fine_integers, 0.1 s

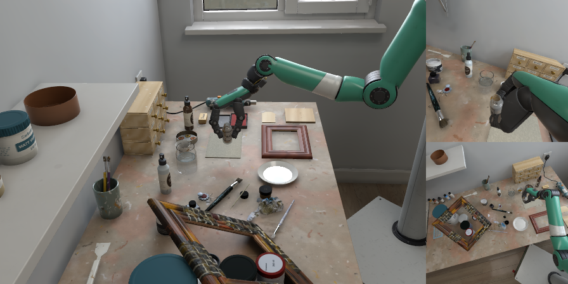R 507 -451 108, 24 20 -95, 69 -73 2, 26, tips 22 33 153, 30 80 155, 6 78 154. Camera 1315 502 834, -53 -67 -52, -77 63 -4
50701,-45118,10771,-27952,-11200,-4629,2605,2151,3251,15315,2966,7962,15491,552,7831,15398

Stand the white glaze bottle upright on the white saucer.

49189,-40134,10582,-27875,-10592,-5317,1112,2242,4474,15037,3001,7152,15259,583,7514,15303
